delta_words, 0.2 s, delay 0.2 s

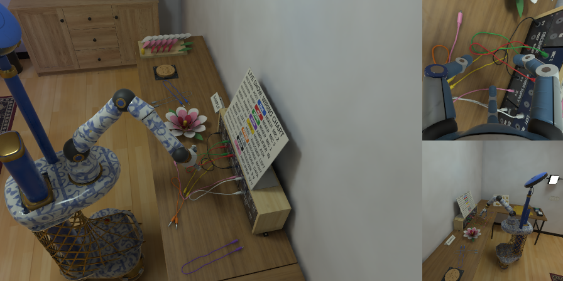R -30 1273 1021, 19 82 54, 95 -29 10, 81, tips 0 -48 147, 42 24 147, -42 24 147. Base. Camera 1430, 4 74 67, 100 -5 0

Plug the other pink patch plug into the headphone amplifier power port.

R left 34 down 21 away 13 ccw 18 close 1t500499500i500500500m499500499
